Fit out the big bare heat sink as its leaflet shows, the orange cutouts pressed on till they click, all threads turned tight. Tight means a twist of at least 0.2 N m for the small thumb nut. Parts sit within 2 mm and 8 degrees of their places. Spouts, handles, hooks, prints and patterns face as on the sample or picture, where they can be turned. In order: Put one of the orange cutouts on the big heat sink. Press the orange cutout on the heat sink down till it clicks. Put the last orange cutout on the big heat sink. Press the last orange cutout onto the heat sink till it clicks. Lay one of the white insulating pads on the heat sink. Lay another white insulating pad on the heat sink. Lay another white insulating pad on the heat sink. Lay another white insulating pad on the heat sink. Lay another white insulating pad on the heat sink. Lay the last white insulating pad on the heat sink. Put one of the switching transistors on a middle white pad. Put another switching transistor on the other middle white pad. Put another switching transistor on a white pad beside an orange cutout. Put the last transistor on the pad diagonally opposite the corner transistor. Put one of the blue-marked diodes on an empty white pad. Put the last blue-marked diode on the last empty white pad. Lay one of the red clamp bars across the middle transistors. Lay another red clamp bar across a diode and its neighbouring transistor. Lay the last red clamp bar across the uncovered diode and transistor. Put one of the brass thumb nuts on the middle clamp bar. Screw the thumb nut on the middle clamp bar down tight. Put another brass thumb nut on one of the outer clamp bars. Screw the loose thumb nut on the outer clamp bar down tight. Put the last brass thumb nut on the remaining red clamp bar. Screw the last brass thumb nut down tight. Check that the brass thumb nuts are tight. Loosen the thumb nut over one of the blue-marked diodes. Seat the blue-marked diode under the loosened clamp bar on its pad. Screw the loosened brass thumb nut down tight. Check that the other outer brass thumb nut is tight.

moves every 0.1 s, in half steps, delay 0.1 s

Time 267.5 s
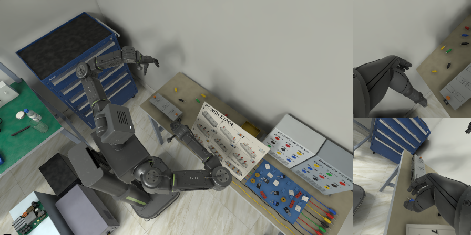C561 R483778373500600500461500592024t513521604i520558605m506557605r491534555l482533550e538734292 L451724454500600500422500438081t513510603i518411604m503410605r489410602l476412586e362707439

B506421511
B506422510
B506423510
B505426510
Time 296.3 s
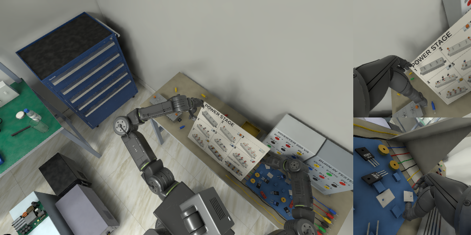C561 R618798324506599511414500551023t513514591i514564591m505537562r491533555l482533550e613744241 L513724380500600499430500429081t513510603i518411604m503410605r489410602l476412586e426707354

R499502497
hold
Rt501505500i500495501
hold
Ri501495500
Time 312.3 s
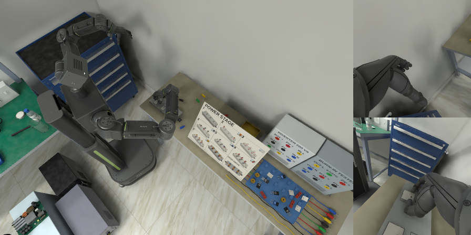C561 R448790442471593478432496573011t514522591i515554593m506538554r492535549l482535545e471743363 L400724526500600499417500444081t513510603i518411604m503410605r489410602l476412586e310707518

hold
Rt499501499i500495498
Rm500500501r500499501l500500501
Rm500500502
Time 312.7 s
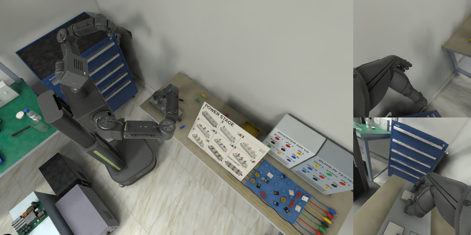C561 R448789442471593478432496573011t514522591i515554593m506537554r492536549l482535544e471742363 L400724526500600499417500444081t513510603i518411604m503410605r489410602l476412586e310707518

Rl501499502
R500496498m500500502r500500501
R499482498
R497468497e507472504
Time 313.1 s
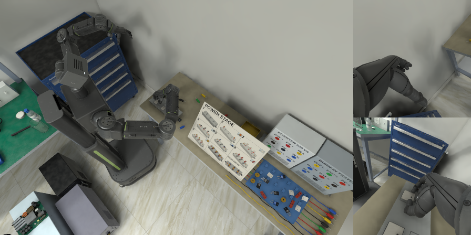C561 R448789442470593478432496573011t514522591i514554593m505537557r492535550l482534546e471742363 L400724526500600499417500444081t513510603i518411604m503410605r489410602l476412586e310707518

R491456494e509460496
R485456488e509460490
R476464481e506470485
R463474474e503484480
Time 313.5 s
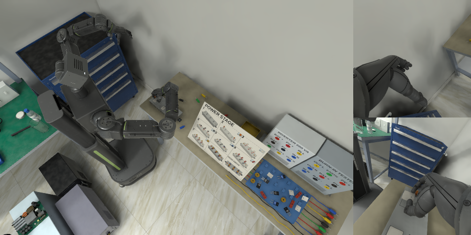C561 R446783441471593478432496573011t514522591i514554593m505537557r492535550l482534546e472737362 L400724526500600499417500444081t513510603i518411604m503410605r489410602l476412586e310707518

R448486462
R435494454
R434498452
R441498458i501495497
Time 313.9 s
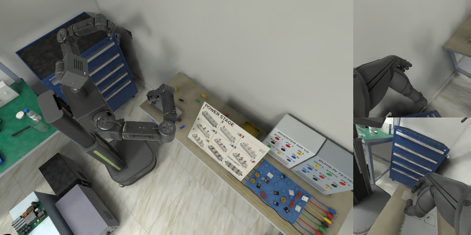C561 R439780436471593478432496573011t514522591i514554593m505537557r492535550l482534546e472735356 L400724526500600499417500444081t513510603i518411604m503410605r489410602l476412586e310707518

R460498471t500502498
Rt500503498i501494497m500500499r500500499l500501499
Rm500500498
Rt500502499i501495498
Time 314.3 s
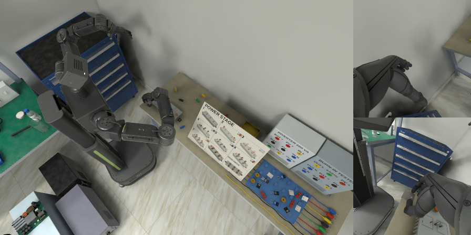C561 R431780430471593478432496573011t514522591i514554593m505537557r492535550l482534545e472735352 L400724526500600499417500444081t513510603i518411604m503410605r489410602l476412586e310707518

Rt500501499i501496498m500499500
hold
Rm500500501r500500501l500499501 B500497500
Rm500500501 B500492501
B501486502
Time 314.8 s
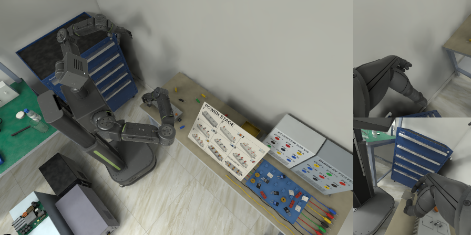C561 R431780430470593478432496573011t514522591i515554592m506536556r492535550l482534545e472735351 L400724526500600499417500444081t513510603i518411604m503410605r489410602l476412586e310707518

B501480503
B502474504
B502468504
B503462505
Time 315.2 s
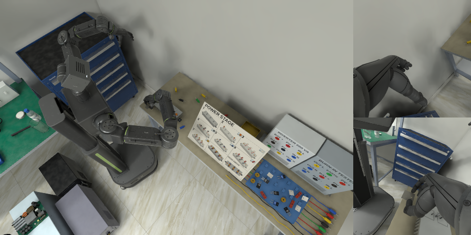C561 R436780425471593478432496573011t514522591i515554592m505537557r492535551l482533546e477735346 L404724520500600499417500444081t513510603i518411604m503410605r489410602l476412586e314707511

B502457505
B503453507
B503448507
B504443508
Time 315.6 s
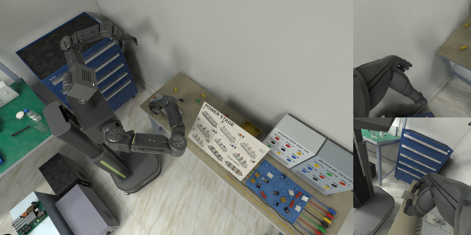C561 R445780413471593477430496572011t514522591i515554592m505537557r492535551l482533546e488735335 L412724507500600499418500443081t513510603i518411604m503410605r489410602l476412586e322707497

B504439508
B504436508
B504432509
B505429509
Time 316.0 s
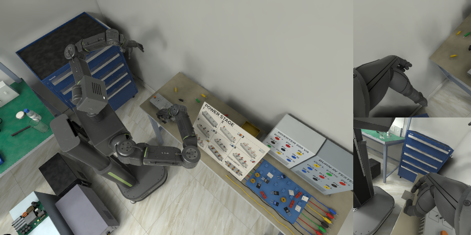C561 R460780396472593476429496570011t514522591i515554592m505537557r492535551l482533546e504735319 L424724489500600499419500441081t513510603i518411604m503410605r489410602l476412586e335707477

B505427510
B505425510
B505423511
B505422510
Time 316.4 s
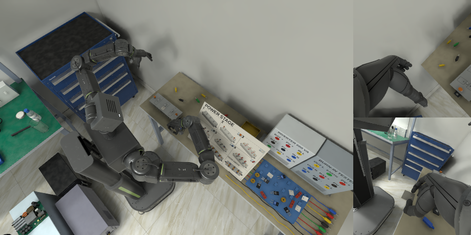C561 R478780375472593476427496568011t514522591i515554592m505537557r492535551l482533546e524735299 L440724468500600499421500439081t513510603i518411604m503410605r489410602l476412586e350707453

B505421510
B505421510
B505421511
B505422511
